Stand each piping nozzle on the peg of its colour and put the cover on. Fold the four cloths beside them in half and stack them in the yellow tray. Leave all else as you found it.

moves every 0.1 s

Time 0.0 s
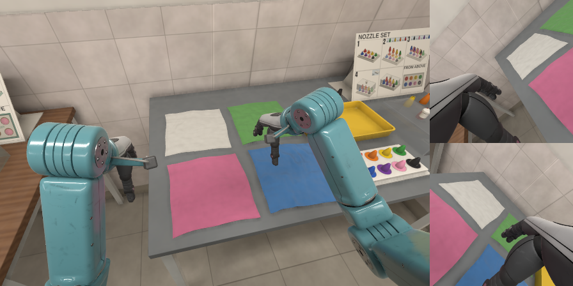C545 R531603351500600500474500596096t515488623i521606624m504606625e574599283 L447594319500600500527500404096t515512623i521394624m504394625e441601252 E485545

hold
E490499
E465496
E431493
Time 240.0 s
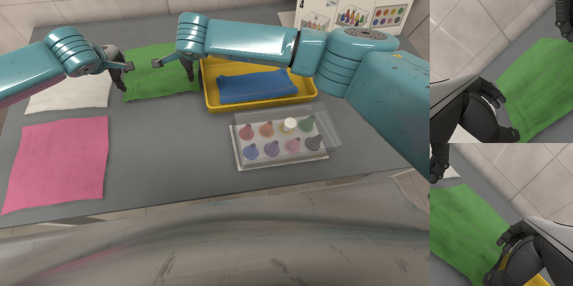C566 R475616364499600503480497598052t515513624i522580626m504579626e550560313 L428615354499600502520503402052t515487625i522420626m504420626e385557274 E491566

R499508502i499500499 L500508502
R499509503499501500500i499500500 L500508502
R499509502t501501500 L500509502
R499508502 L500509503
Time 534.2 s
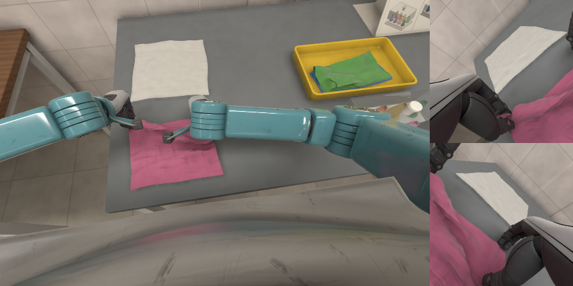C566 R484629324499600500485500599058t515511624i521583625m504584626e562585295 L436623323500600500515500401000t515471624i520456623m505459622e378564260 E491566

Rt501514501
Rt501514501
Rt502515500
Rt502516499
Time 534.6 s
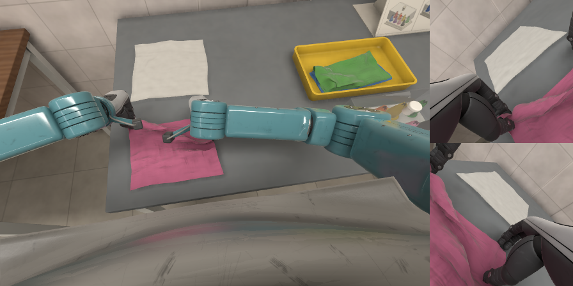C566 R484629324499600499485501599053t515516626i521583625m504584626e562585296 L436623323500600500515500401000t515471624i520456623m505459622e378564260 E491566

Rt502518499
Rt502518499
Rt503518498
hold
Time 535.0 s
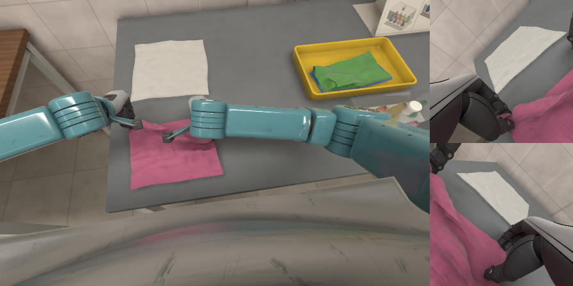C566 R484629324499600499485501599048t515520627i521583625m504584626e561585296 L436623323500600500515500401000t515471624i520456623m505459622e378564260 E491566

Rt502515498
Rt502515498
hold
Rt502514498
hold
R501505503500500499500
R501503504499500499500
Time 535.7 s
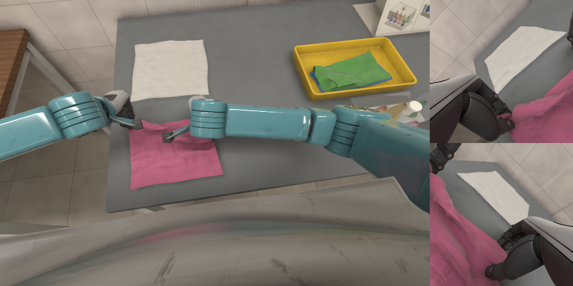C566 R484629324499600499485501599045t516523627i521583625m504584626e561585296 L436623323500600500515500401000t515471624i520456623m505459622e378564260 E491566

R501502504499501499500
Rm500501500
hold
hold
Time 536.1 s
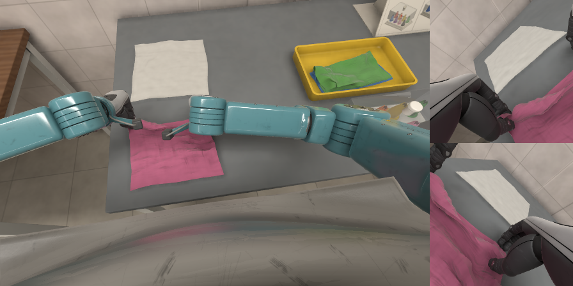C566 R484629324500600497486503599032t518535625i521583625m504582625e561585296 L436623323500600500515500401000t515471624i520456623m505459622e378564260 E491566

R500502500
R500503500
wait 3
R501502500500500500500
R501502500501500500500
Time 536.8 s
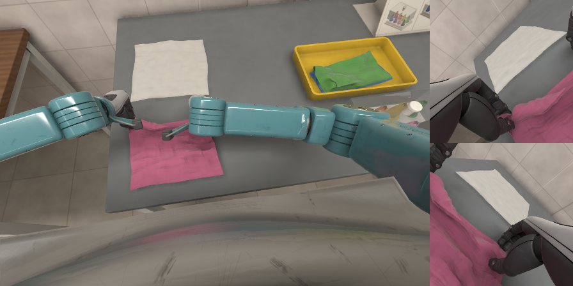C566 R484629324500600498486502599032t518536625i521583625m504582625e561585296 L436623323500600500515500401000t515471624i520456623m505459622e378564260 E491566

hold
hold
hold
Rt500504500i500491501m500491500
Ri502494502m500492501
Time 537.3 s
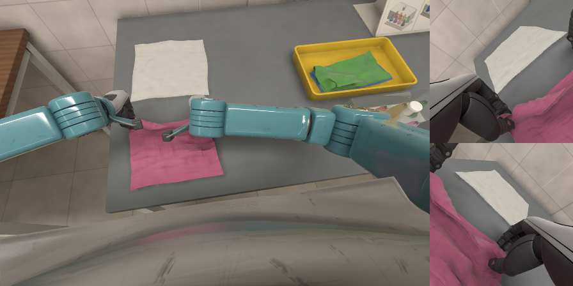C566 R484629324500600499486501599031t518536625i521582626m504582626e561585296 L436623323500600500515500401000t515471624i520456623m505459622e378564260 E491566

R500502500i502494501
Rt500503499i502494501
Ri502494501m500499500
Ri503494501m500498500
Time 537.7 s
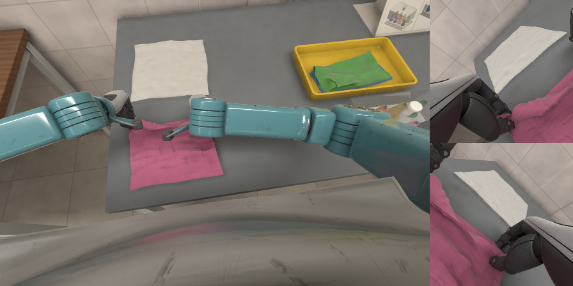C566 R484629325500600499486501599021t518539625i523575628m504575626e561585295 L436623323500600500515500401000t515471624i520456623m505459622e378564260 E491566

Ri502494501
Ri501494500
R499503498i499494500
Ri498492499
hold
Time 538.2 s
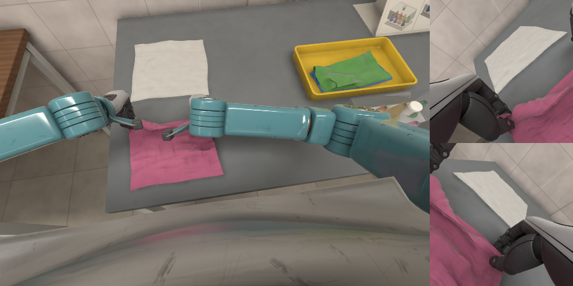C566 R484628325500600500486500599018t518539624i523572629m504573626e561585295 L436623323500600500515500401000t515471624i520456623m505459622e378564259 E491566

hold
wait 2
R500502498i499493499
hold
hold
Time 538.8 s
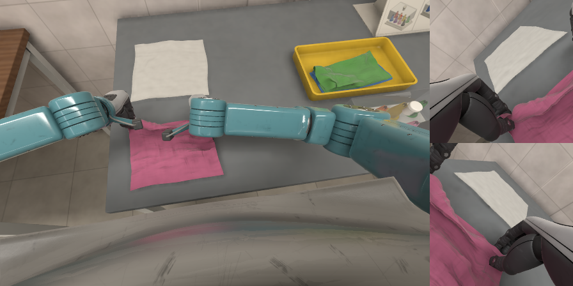C566 R484629325500600499486501599016t518539624i523568628m504573626e561585296 L436623323500600500515500401000t515471624i520456623m505459622e378564259 E491566

R500501498i499495500
Ri499494499
hold
Ri500495499
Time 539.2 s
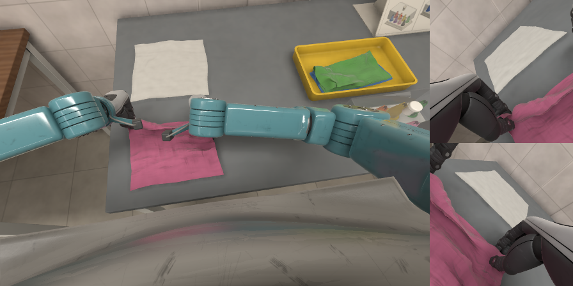C566 R484629324500600499486501599014t518539624i522563627m504573626e561585295 L436623323500600500515500401000t515471624i520456623m505459622e378564259 E491566

Ri500496500
Ri499495499
Ri499495499
Ri499495499
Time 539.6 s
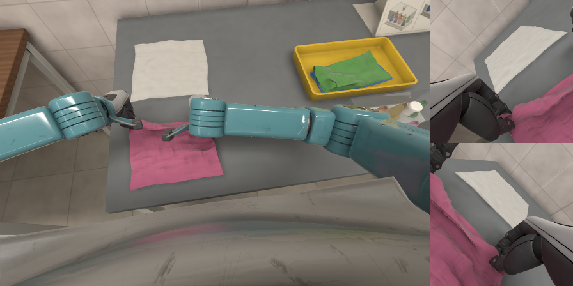C566 R484629324500600499486501599012t518539624i521560627m504573626e561585295 L436623323500600500515500401000t515471624i520456623m505459622e378564259 E491566

Ri500496499
Rt497503500i500490498m500493499
Ri500490498
Rt498504500i500491498m500493499
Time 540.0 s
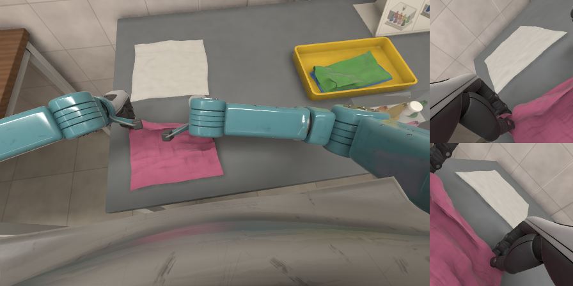C566 R484629324500600498486502599006t516539625i521554627m504567626e561585295 L436623323500600500515500401000t515471624i520456623m505459622e378564259 E491566

Rt499506499i500493498m500494499
Rt499503499i500496499m500495500
Rt499502499m500495500
Rm500495500
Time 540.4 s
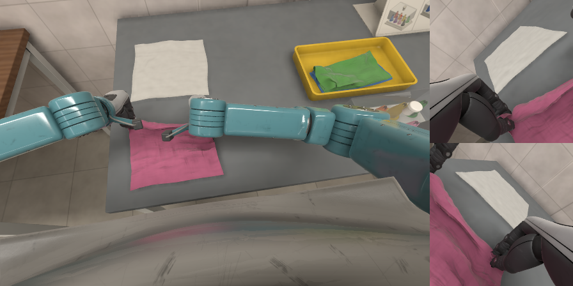C566 R484629324500600498486502599003t516539625i522553626m504561625e561585295 L436623323500600500515500401000t515471624i520456623m505459622e378564259 E491566

Rm500495500
Rm500495500
Rm500495500
Rm500495500
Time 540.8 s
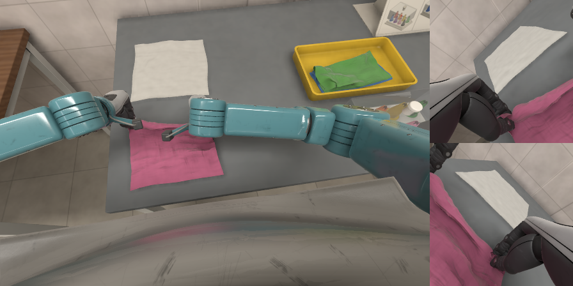C566 R484629324500600498486502599000t515538625i522552626m504555626e561585295 L436623323500600500515500401000t515471624i520456623m505459622e378564259 E491566

Rm500494500
Rm500494500
Rm500493499
Rt500508498i499493498m500497498
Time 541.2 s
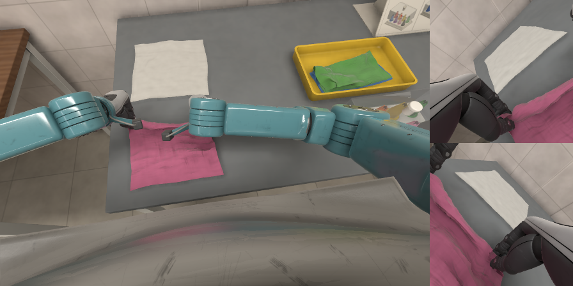C566 R484629324500600499486501599000t515537626i522552626m504551627e561585295 L436623323500600500515500401000t515471624i520456623m505459622e378564259 E491566

Rt501519493i498486494m501494496
Rt503529488i497480491m501491494
Rt503533485i497478489m501489494
Rt503532485
hold
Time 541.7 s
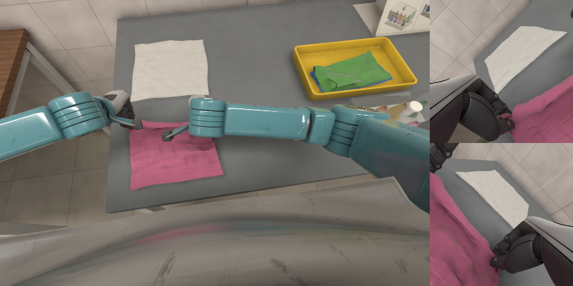C566 R484629324500600498486502599000t516540625i522551626m503548624e561585295 L436623323500600500515500401000t515471624i520456623m505459622e378564259 E491566

hold
Rm502493496
hold
hold
hold
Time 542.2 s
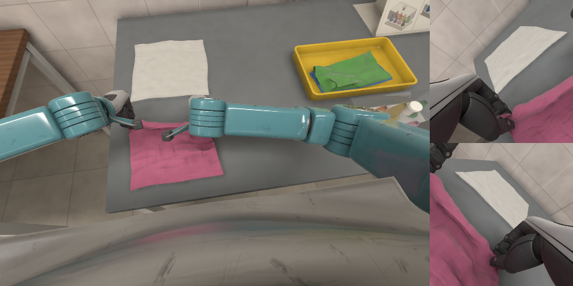C566 R484629324500600498486502599000t517540625i522551626m505549625e561585295 L436623323500600500515500401000t515471624i520456623m505459622e378564259 E491566

R500498501
R500496501
R500494502
R499492502
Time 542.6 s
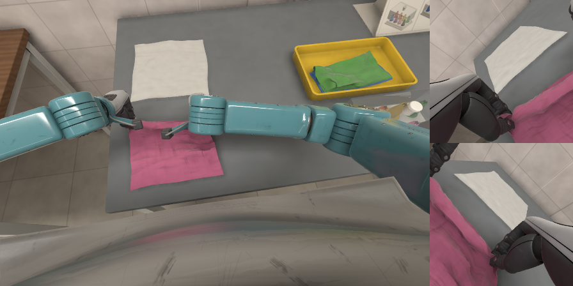C566 R484627325500600498486502599000t517540625i522551626m505549625e561584296 L436623323500600500515500401000t515471624i520456623m505459622e378564259 E491566

R499491502501500500500
R499491503
R499492503
R499493502
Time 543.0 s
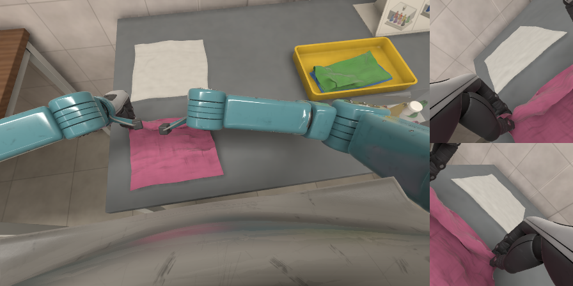C566 R484624326500600499486501599000t517540625i522551626m505549625e560583297 L436623323500600500515500401000t515471624i520456623m505459622e378564259 E491566

R499495501
R500496501
hold
R500499500
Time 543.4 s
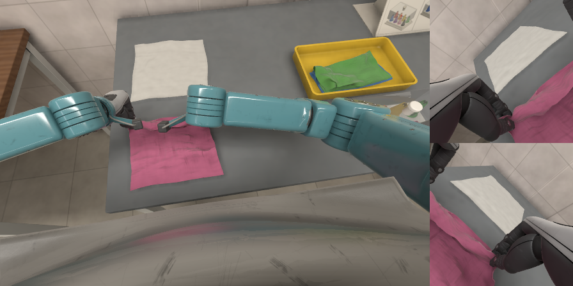C566 R483622326500600499486501599000t517540625i522551626m505549625e560583298 L436623323500600500515500401000t515471624i520456623m505459622e378564259 E491566

hold
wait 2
R500494502501499500500 L501493500500500501500
R500486504 L501484501e498492505
R501477505500499501500 L502476502500501500500e497488506
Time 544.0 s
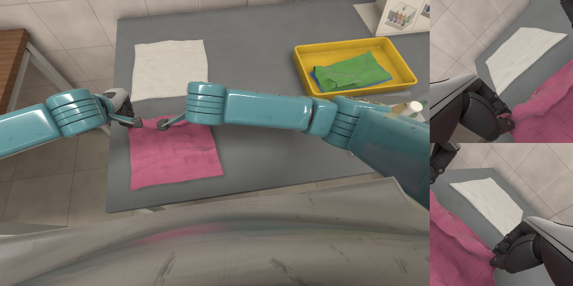C566 R483620327500600500485500599000t517540625i522551626m505549625e560582299 L436621323500600500515500401000t515471624i520456623m505459622e377563260 E491566

R501472506 L501471503500501500500e497487506
R501469507500499500500 L502468503e497487506
R501469506 L501469503500501501500e498487507
R501469506501499500500 L501469503501501501500e498487507
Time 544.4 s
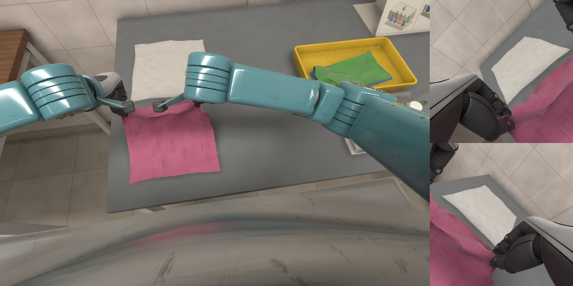C566 R484606330499600500484500599000t517540625i522551626m505549625e559577303 L437607325499600500513500401000t515471624i520456623m505459622e376557263 E491566

R501469506 L502468503
R502468505501499500500 L502468504
R502469505e497484511 L502469504501501500500
R501469505501500500500e496483511 L501469504
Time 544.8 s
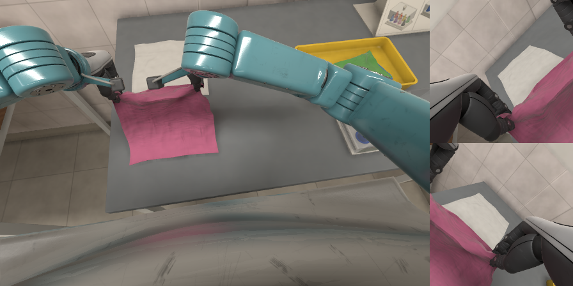C566 R484593332499600502482498598000t517540625i522551626m505549625e558571307 L438593326499600502512502401000t515471624i520456623m505459622e376552266 E491566

R501469505501500500500 L501468504
R501469504e496481510 L502468504501500500500
R501469505501499500500e500473513 L502469504
R501469505e503466515 L501469504
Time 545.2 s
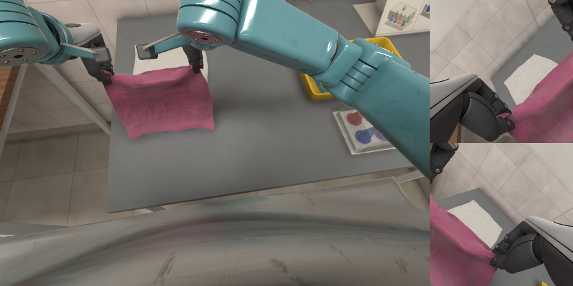C566 R485581334499600503482497598000t517540625i522551626m505549625e557562312 L438581328499600503512503401000t515471624i520456623m505459622e377546270 E491566

R502469505501500500500e505462515 L501469504501501500500
R502469505e505461513 L501469504
R502469505501500500500e505461510 L501469504
R501472504e505465507 L502471504501500500500
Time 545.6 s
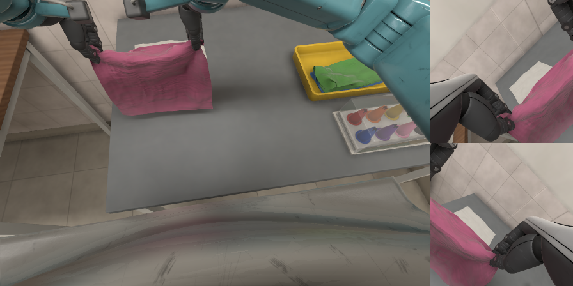C566 R486566336499600505482495598000t517540625i522551626m505549625e559546317 L439566329499600504511504401000t515471624i520456623m505459622e378540273 E491566

R501475504e504470505 L501475503
R501482503e504477503 L501481502
R501488502e502484501 L501488501
R500493501e503492501 L500493501
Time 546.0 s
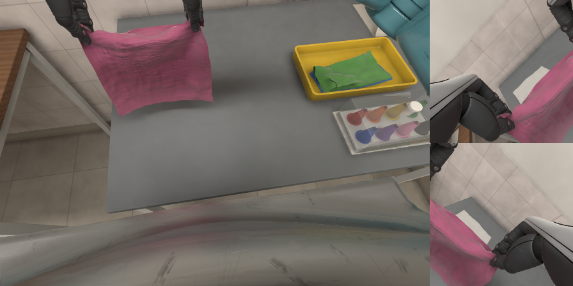C566 R486558337499600505482495598000t517540625i522551626m505549625e560536319 L439558330499600505511505401000t515471624i520456623m505459622e379536275 E491566

hold
hold
hold
hold
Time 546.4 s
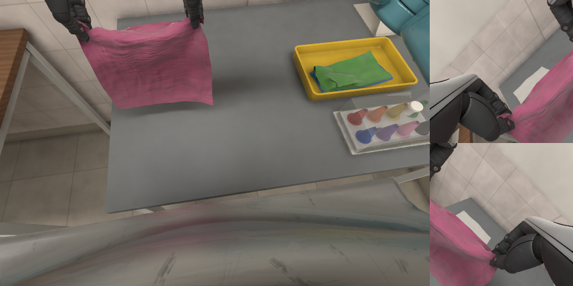C566 R486557337499600505481495598000t517540625i522551626m505549625e560535319 L439557330499600505511505401000t515471624i520456623m505459622e380536275 E491566

hold
hold
hold
hold
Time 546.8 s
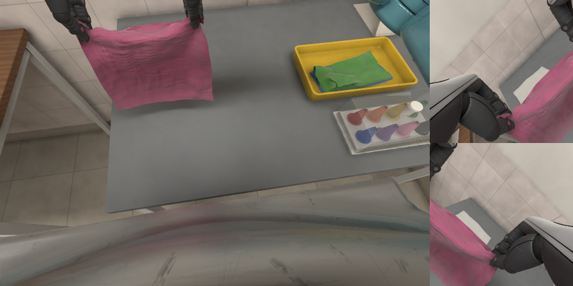C566 R486557337499600505481495598000t517540625i522551626m505549625e560535319 L439557330499600505511505401000t515471624i520456623m505459622e380536275 E491566

hold
hold
hold
hold
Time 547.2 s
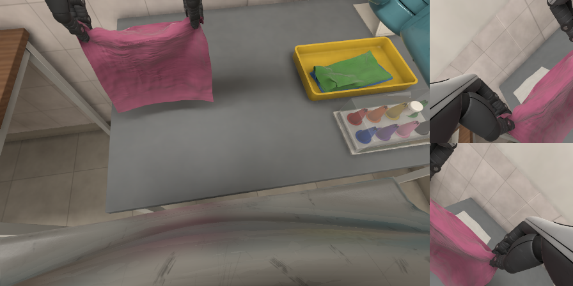C566 R486557337499600505481495598000t517540625i522551626m505549625e560535319 L439557330499600505511505401000t515471624i520456623m505459622e380536275 E491566

hold
hold
hold
hold
